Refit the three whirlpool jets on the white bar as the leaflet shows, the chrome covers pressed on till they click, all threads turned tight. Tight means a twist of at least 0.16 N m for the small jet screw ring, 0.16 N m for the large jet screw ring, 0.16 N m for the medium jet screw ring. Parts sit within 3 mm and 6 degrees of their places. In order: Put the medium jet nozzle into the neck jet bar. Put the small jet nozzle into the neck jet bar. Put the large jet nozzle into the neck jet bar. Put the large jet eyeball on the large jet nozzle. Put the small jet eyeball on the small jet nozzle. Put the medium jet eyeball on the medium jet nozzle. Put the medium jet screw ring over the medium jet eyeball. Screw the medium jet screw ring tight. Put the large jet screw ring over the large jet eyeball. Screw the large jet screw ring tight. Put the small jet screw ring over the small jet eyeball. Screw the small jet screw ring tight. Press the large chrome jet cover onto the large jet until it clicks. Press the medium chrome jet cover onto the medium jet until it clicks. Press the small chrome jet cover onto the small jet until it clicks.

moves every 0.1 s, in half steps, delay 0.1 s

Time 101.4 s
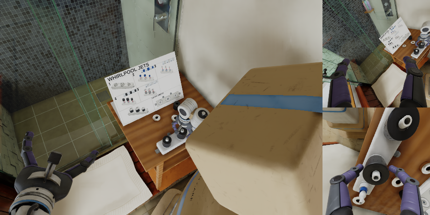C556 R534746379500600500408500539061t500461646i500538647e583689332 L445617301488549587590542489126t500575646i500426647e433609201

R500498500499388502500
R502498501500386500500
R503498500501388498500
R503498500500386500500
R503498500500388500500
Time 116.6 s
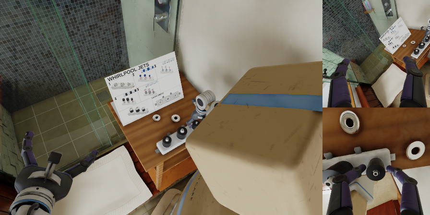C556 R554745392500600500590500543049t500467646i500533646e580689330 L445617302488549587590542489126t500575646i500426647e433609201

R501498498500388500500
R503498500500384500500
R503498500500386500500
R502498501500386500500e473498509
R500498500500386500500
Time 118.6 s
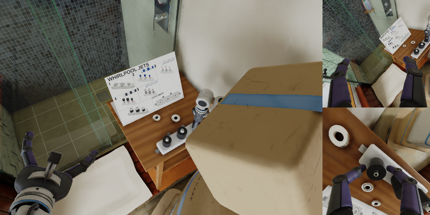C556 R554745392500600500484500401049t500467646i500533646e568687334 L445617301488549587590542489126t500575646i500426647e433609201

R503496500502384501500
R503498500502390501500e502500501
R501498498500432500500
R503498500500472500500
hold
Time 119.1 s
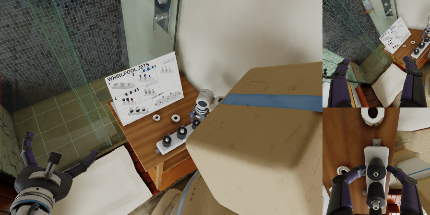C556 R554745392500600500553500415049t500467646i500533646e567687334 L445617302488549587590542489126t500575646i500426647e433609201

hold
R503498500500500500500t500505500i500495500
hold
Rt500505500
Rt500505500i500495500
Rt500505500i500495500
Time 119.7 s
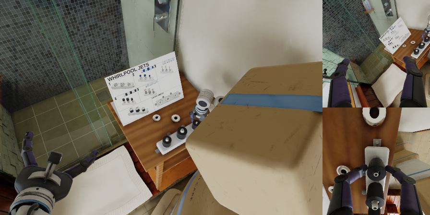C556 R554745392500600500553500415040t500472646i500528646e568687335 L445617302488549587590542489126t500575646i500426647e433609201

R504496498500508500500t500505500i500500501
R504498498500544500500t500507498i500489497
R503498500500586500500t500515495i500477492
R503498500500610500500t500522491i500467486
R503498500500614500500i500469487
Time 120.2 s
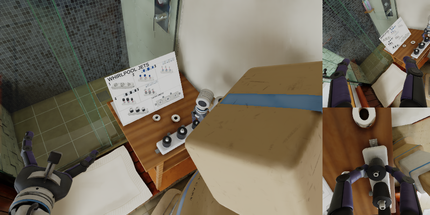C556 R554745392500600500516500401035t500475646i500526646e570688333 L445617302488549587590542489126t500575646i500426647e433609201

R503498500500616500500t500522492i500468487
R503496500500614500500
R501496498500612500500
R501498498500614500500
R503498500503616500500
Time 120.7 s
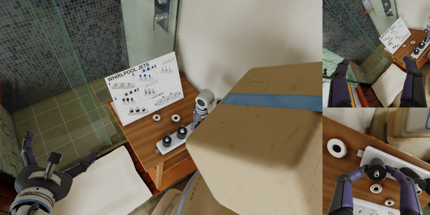C556 R554745392500600499424500435034t500475646i500526646e576688331 L445617302488549587590542489126t500575646i500426647e433609201

R503496500503614500500
R502496501500612500500
R502498501499612502500
R502498501500614500500
R502496501500612500500
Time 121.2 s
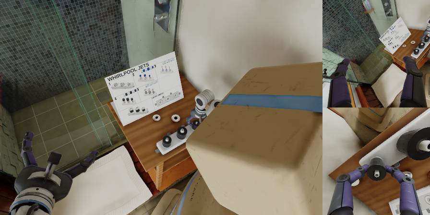C556 R554745392500600499405500530034t500475646i500526646e581689330 L445617301488549587590542489126t500575646i500426647e433609201

R502498501500614500500
R502498501502612501500
R503498502503614500500
R503498502500614500500
R503498502500616500500
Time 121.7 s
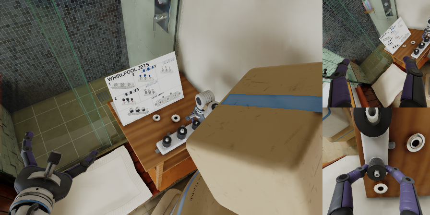C556 R554745392500600500465500593034t500475646i500526646e584689331 L445617301488549587590542489126t500575646i500426647e433609201

R503498502500616500500
R504498501500612500500
R504498501500616500500
R504498501500612500500
R504498501500614500500
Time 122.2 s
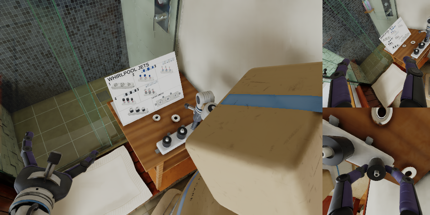C556 R553746392500600500569501573034t500475646i500525646e588689335 L445617301488549587590542489126t500575646i500426647e433609201

R504498501500616500500
R504498501500612500500
R504498501500616500500
R503498500498612499500
R503498500498614499500
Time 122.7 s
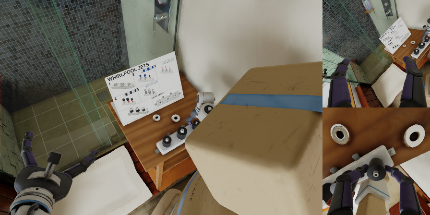C556 R554746392499600500598501479034t500475646i500525646e590688340 L445617301488549587590542489126t500575646i500426647e433609201

R503498500500612500500
R503498500500614500500
R503498500498606499500
R503498500498568499500
R503496500500528500500
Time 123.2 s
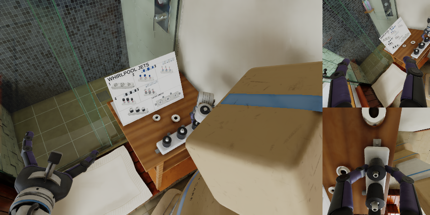C556 R554746392500600500538500408034t500475646i500525646e591687345 L445617302488549587590542489126t500575646i500426647e433609201

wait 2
Rt500517494i500476492
Rt500506498i500491498
Rt500499500i500501500
R503498500500492500500t500497500i500503500
R503498500500454500500t500495500i500505500
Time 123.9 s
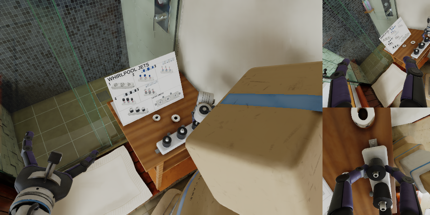C556 R554746392500600500534500406037t500473646i500527647e591687345 L445616302488549587590542489126t500575646i500426647e433609201

R503498500500414500500t500493500i500506500
R501498498500390500500t500495500i500504500
R501498498500384500500
R501498498500388500500
R503498500502388501500
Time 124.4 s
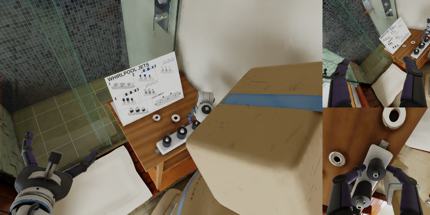C556 R554746392500600500592500460049t500467646i500532647e590688341 L445617302488549587590542489126t500575646i500426647e433609201

R503498500502386501500
R501498498502388501500
R501498498500388500500
R501498498500388500500
R503498500500388500500
